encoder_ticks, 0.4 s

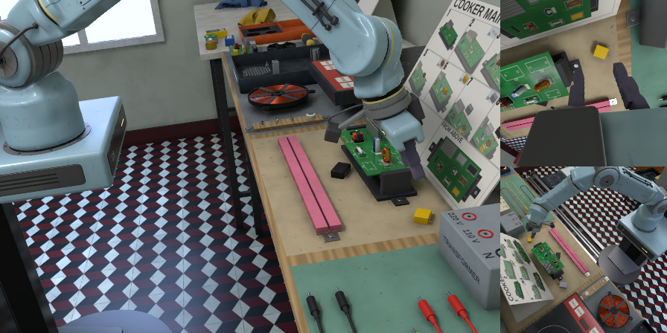R joints 21 57 -10 78 15 33 -48, 676 -293 89, 32 -10 -94, -9 -99 7, 40. Torso joints 542. Camera 383 -993 469, 6 89 -45, 99 -12 -10
2287,2691,1939,2932,2215,2424,1504,40,542

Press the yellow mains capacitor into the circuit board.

2223,2808,1787,2776,2234,2602,1786,40,542
